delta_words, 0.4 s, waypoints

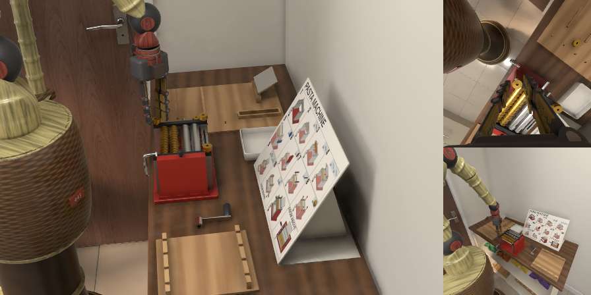R -225 868 1596, 0 100 -1, 75 1 66, 32. Base. Camera 1026, -2 52 85, 100 5 0

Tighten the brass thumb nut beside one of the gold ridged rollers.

R right 0 ccw 50 tipleft 1 B500500500
